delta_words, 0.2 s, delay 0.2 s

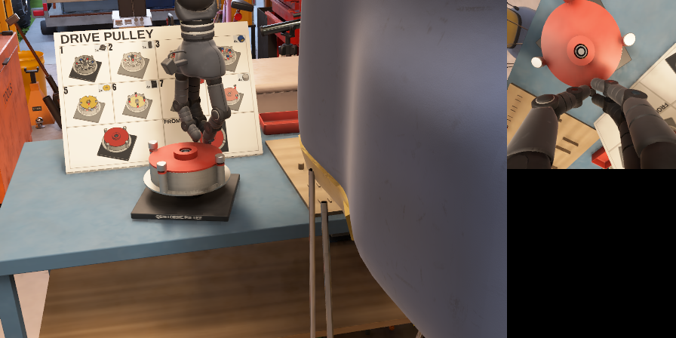R -103 417 1092, 1 100 0, -71 1 70, 0, tips 0 -13 176, 15 8 177, -15 11 178. Camera 534, -1 42 91, 100 2 0

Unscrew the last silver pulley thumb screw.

R right 3 down 1 near 1 ccw 38t500505499i500500500m500495499
